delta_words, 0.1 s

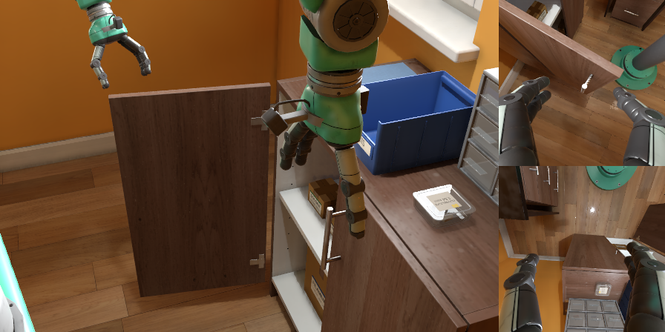R 93 457 569, 0 100 0, -44 0 90, 126, tips 0 -75 146, 12 74 147, -12 74 147. L -307 689 1306, 36 83 -44, -78 0 -63, 95, tips 0 57 146, 12 -55 147, -12 -55 147. Camera 1056, 0 60 80, 100 0 0

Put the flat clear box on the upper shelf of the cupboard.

R right 1 up 7 near 22 tipaway 0 L right 29 up 38 near 24 tipaway 1 ccw 8 tipright 1 open 3t500501500i500498500m500499500
